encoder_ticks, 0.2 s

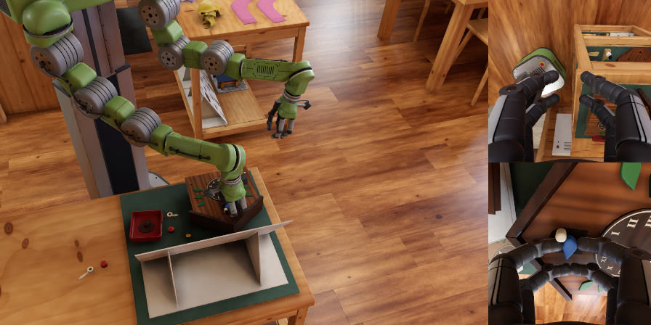R joints -16 42 18 39 143 122 -4, 639 -11 72, -2 9 -100, -93 36 5, 14, tips 19 -14 130, 18 16 131, -18 7 130, -18 -6 130. L joints 18 18 69 15 129 149 -108, 550 310 143, -14 -21 -97, 85 -52 -1, 27, tips 18 21 147, 18 -22 146, -18 -22 146, -18 22 146. Torso joints 685. Base. Camera 1287 -716 1277, -45 53 -72, 74 68 3
1863,2527,2248,2495,3678,3433,2008,14,19,-14,130,18,16,131,-18,7,130,-18,-6,130,2255,2253,2836,2220,3512,3746,823,27,18,21,147,18,-22,146,-18,-22,146,-18,22,146,685,0,0,2048

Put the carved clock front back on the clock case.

1864,2530,2247,2493,3678,3435,2008,19,19,-17,130,18,18,131,-18,9,129,-18,-8,129,2255,2253,2837,2220,3512,3747,822,27,18,21,146,18,-21,146,-18,-22,146,-18,21,146,684,0,0,2048
